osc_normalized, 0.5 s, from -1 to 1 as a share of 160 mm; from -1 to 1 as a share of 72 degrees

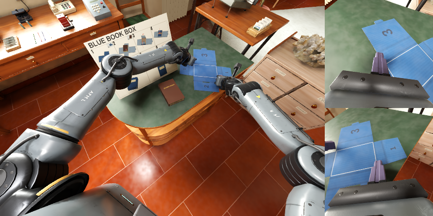R 804 -27 859, 75 29 -60, 37 -93 0, 0. L 851 183 858, 75 -17 -63, -23 -97 0, 0. Base. Camera 212 32 1421, 36 22 -91, 52 -85 0

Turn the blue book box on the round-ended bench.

[-0.349, -0.031, 0.000, 0.007, -0.002, 0.110, 1.00, -0.029, -0.145, 0.000, -0.001, 0.000, -0.063, 1.00, 0.000, 0.000, 0.000]
